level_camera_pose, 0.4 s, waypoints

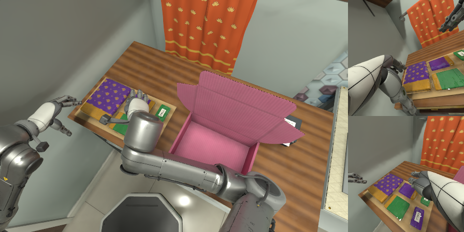R -194 529 259, -58 82 4, 18 9 98, 38, tips 30 104 101, 28 151 110, 5 166 110, -19 156 105. L -406 563 275, 14 96 26, -13 28 -95, 104, tips 9 10 133, 25 -112 135, 6 -113 135, -11 -113 131. Base. Camera 729, -3 90 44, 100 4 0
R452632315442582504518509598038t500500500i500500500m500500500r500500500 L399641319514596526487528405104t500500500i500500500m500500500r500500500 B500500500

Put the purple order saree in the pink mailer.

R449647350452586482519530594038i500503496 L398647333514596526487527405104
